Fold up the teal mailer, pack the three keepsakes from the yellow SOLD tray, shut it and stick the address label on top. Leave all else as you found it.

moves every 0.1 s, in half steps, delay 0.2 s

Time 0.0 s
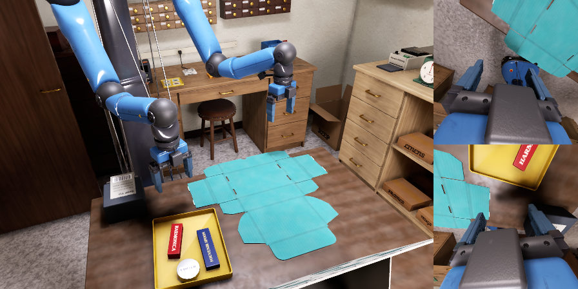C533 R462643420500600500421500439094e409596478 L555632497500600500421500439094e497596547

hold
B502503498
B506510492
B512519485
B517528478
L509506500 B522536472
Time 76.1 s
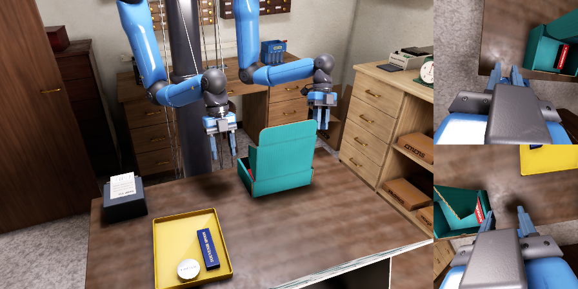C533 R500635439509595471404501473050e442607507 L590640484494589454406479473023e531609557

R464516406502500501500
R478528406504500502500
R489538406504502502500
R496544407504502502500
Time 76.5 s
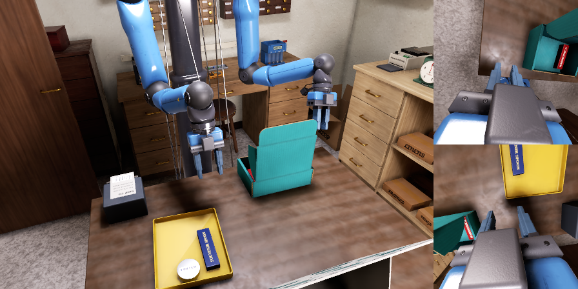C533 R489637416508596474404501474050e444604496 L590640484494589454406479473023e531609557

R496546410504500502500
R497544412504500502500
R500542416
R502542433503500499500
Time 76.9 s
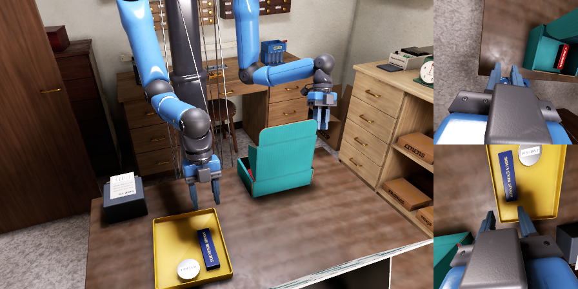C533 R487647395506597478403500474050e448596479 L590640484494589454406479473023e531609557

R501542455
R502528476
R503510495
hold
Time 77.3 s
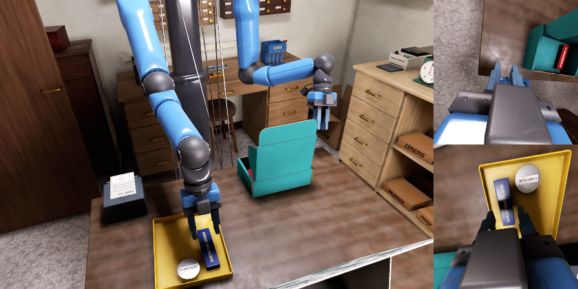C533 R486655381506598481403501474050e452583463 L590640484494589454406479473023e531609557

hold
hold
hold
hold
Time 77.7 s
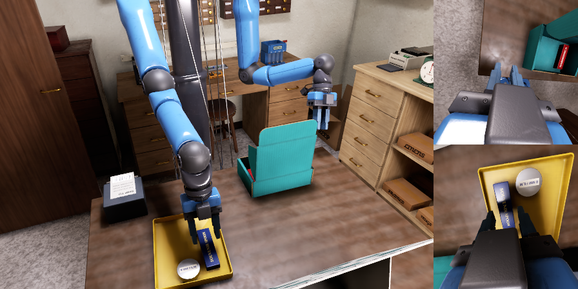C533 R486658379506598480403501474050e453582462 L590640484494589454406479473023e531609557

R502502501
hold
hold
R501530498
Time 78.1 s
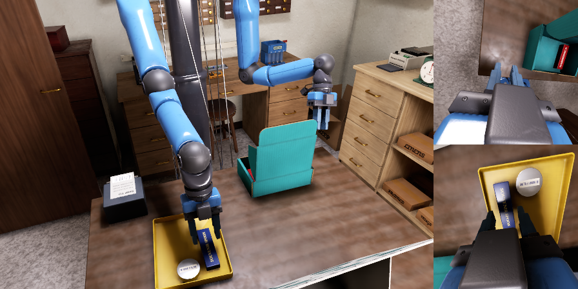C533 R486658379506598480403501474050e453582462 L590640484494589454406479473023e531609557

R501560498500500500479
R501550498
R501526498
R500510500
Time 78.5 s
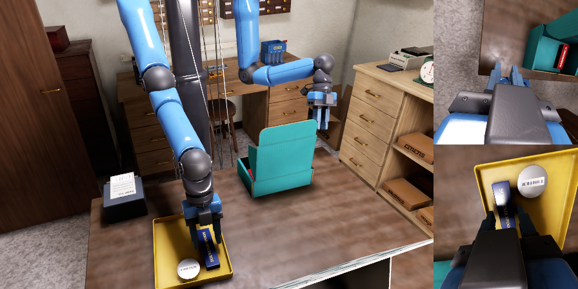C533 R487663379506598480403501474050e454578459 L590640484494589454406479473023e531609557

hold
hold
hold
hold
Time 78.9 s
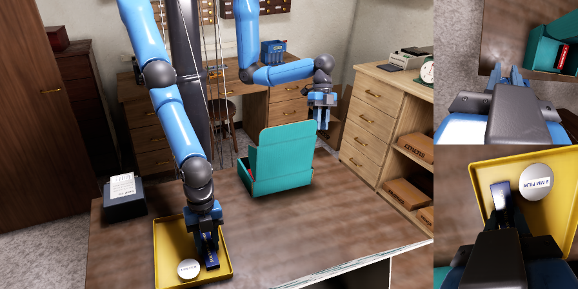C533 R487668379506598480403501474034e456574455 L590640484494589454406479473023e531609557

hold
R501482503500498500500
R499462506
R498456508500496500500
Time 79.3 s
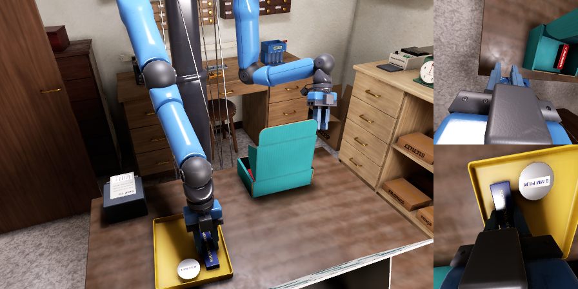C533 R487668379506598480403501474034e456574456 L590640484494589454406479473023e531609557

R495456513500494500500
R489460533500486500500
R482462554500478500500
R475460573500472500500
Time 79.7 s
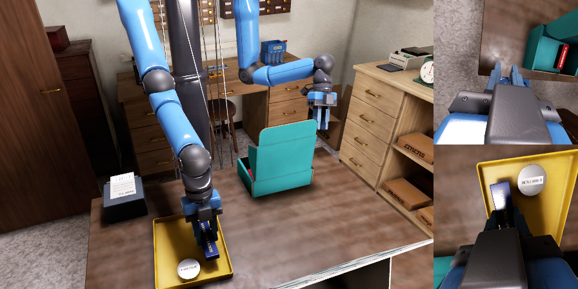C533 R486659380506598480404501471034e452584464 L590640484494589454406479473023e531609557

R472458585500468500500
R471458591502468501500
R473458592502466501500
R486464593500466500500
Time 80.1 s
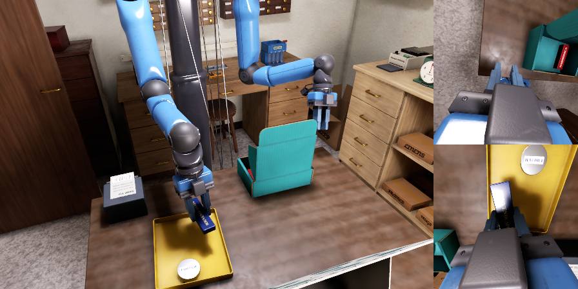C533 R482650395511598481412500452035e445597480 L590641484494589454406479473023e531609557

R504472590500468500504
R527484589502468501504
R545494585502468501500
R555498584502466501500
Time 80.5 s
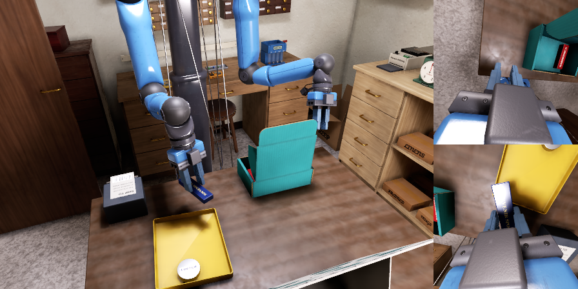C533 R478643414514598484425500434034e439605496 L590640484494589454406479473023e531609557

R559500584500466500500 L500500500
R559500584500466500500
R559500584501466498500
R560500582501466498500
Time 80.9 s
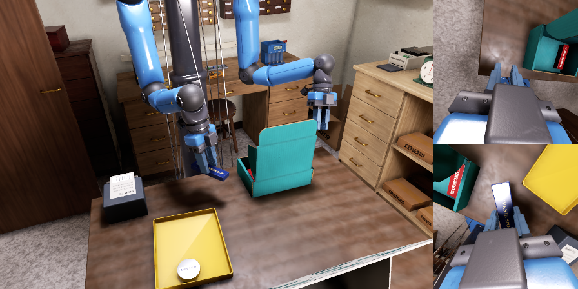C533 R489641433517598488444500417034e438607506 L590640484494589454406479473023e531609557

R561500585503466499500
R562498583503466499500
R563500582500468500500
R567504566500470500500
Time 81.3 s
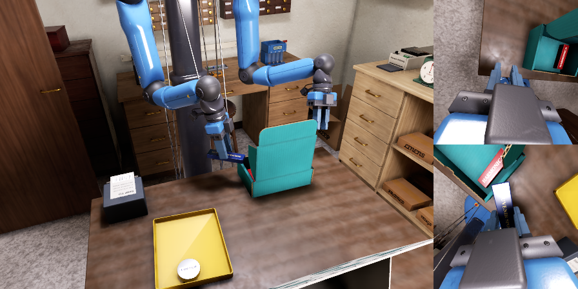C533 R504641454520598494470500405034e438608511 L590640484494589454406479473023e531609557

R573506546501470498500
R582510517501470498500
R588516488500470500500
R592518472500468500500
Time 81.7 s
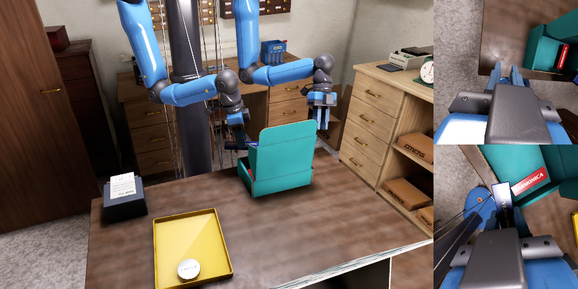C533 R519642468520598499494500400034e443607512 L590640484494589454406479473023e531609557

R591518465501468498500
R575520470501474498500
R553522478498482499500
R526514489498490499500
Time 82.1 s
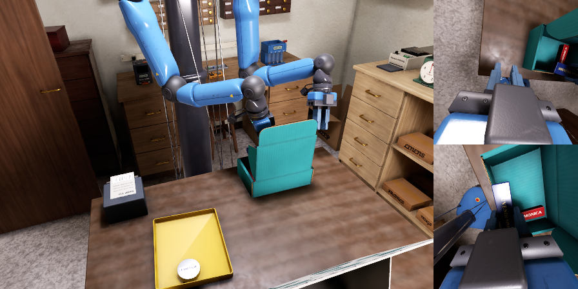C533 R539646464520598504518501402034e460601503 L590641484494589454406479473023e531609557

R509504496
hold
R498498499
R498502499
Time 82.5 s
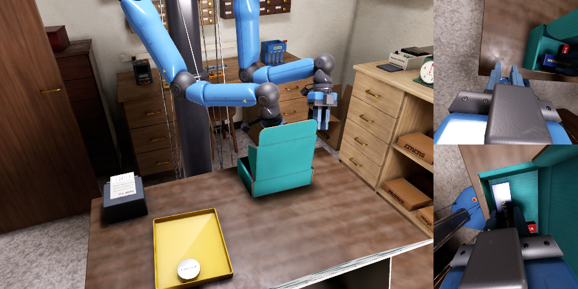C533 R547650461519598506527500404034e467597499 L590641484494589454406479473023e531609557

R502532501
R505566503
R504574505500502500500
R504566502
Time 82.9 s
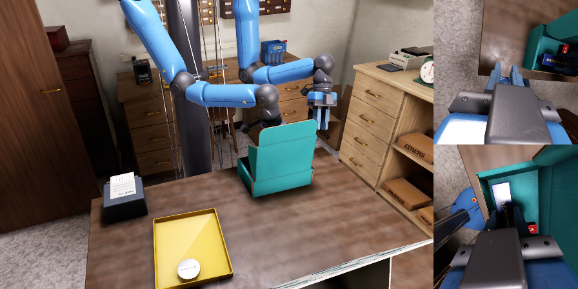C533 R547653461520598506527500404034e467597499 L590640484494589454406479473023e531609557

R502546501
R502526501500500500510
R499520502500500500507
hold
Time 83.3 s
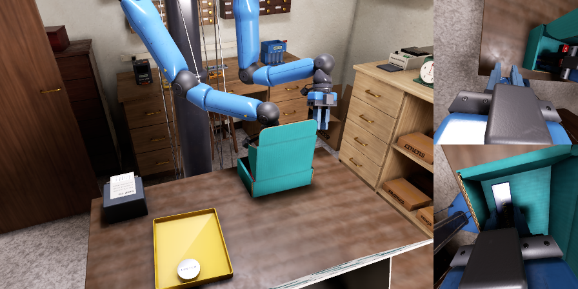C533 R548666462519598506526501404035e468596498 L590640484494589454406479473023e531609557

R499520502
hold
hold
hold
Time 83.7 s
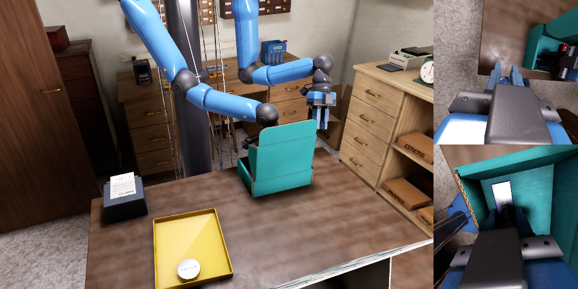C533 R547667462520598506526500404041e468596498 L589640485494589454406479473023e531609557

hold
hold
hold
R499498497
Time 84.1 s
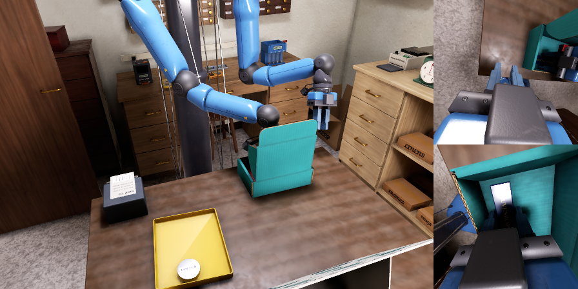C533 R548669462519598506526500404041e469596498 L590640484494589454406479473023e531609557

hold
hold
hold
R496454500
